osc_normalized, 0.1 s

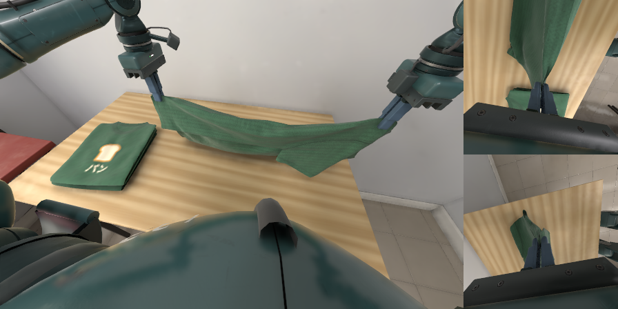R 477 -284 272, 0 1 -100, -100 -1 0, 5. L 479 318 270, -1 -2 -100, -100 -1 1, 4. Base. Head 12 50. Camera 105 16 510, 63 13 -77, 21 -98 0

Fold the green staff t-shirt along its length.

[0.000, 0.000, 0.000, 0.000, 0.000, 0.000, 0.89, 0.000, 0.000, 0.000, 0.000, 0.000, 0.000, 1.00, 0.000, 0.000, 0.000, 0.000, 0.000]
